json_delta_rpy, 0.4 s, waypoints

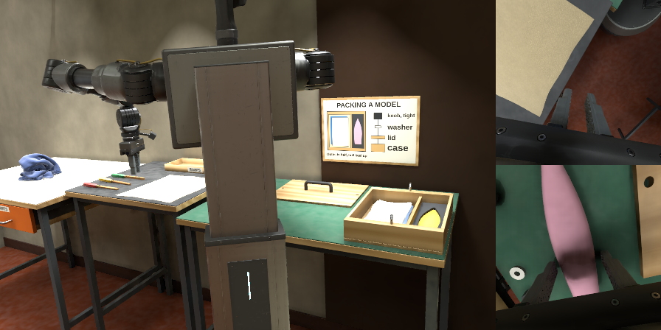R 536 -75 22, 0 0 -100, -60 -80 0, 68. L 415 386 174, 0 0 -100, -96 29 0, 22. Base. Camera -1165 35 535, 97 -5 -23, -7 -99 -7

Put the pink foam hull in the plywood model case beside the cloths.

{"right": {"position": {"x": -0.2, "y": -0.1, "z": 0.1}, "grip": 0.40}, "left": {"position": {"x": -0.1, "y": 0.1, "z": 0.0}}}
